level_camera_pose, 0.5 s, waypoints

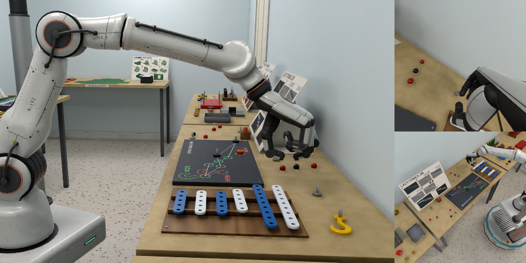R 243 294 899, 3 100 -1, 99 -4 -13, 8, tips 24 46 155, 25 87 157, 9 62 105, -14 57 94, -30 55 85. Base. Camera 372, 0 24 97, 100 -1 0
R561573475503600499599496487008t500500500i500500500m500500500r500500500l500500500 B500500500

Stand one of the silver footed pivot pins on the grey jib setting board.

R578585465506600500600494496008t499500500r500500499
